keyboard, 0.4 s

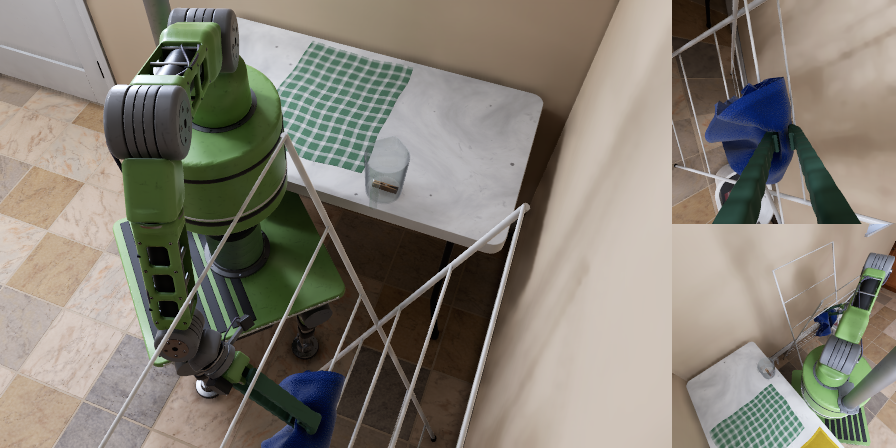R -54 1221 381, 67 70 -26, 65 -71 -26, 15. Camera 1355, 1 82 57, 100 -1 0

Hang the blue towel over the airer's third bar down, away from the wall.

> d28 f7 s11 k1 l2 x6
